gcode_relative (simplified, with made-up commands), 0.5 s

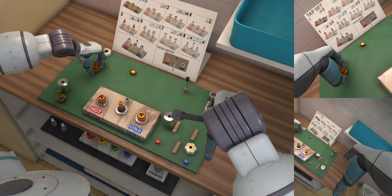R 627 -79 364, 0 0 -100, 90 44 0, 119, tips 21 -14 152, 30 130 154, 6 130 155. L 657 576 31, 1 -1 -100, -97 -24 0, 28, tips 22 -32 153, 33 -81 154, 9 -81 155. Base. Camera 237 -276 1043, 38 46 -80, 76 -65 -1

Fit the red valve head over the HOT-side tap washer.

T2 G91 G1 X-1.6 Y-2.8 Z22.0 A0.0 B0.0 C2.0 S12.3
T2 M100 (thumb) 0.3 -5.5 -1.9
T2 M100 (index) 0.0 3.8 -1.1
T2 M100 (middle) 0.0 3.9 -1.1
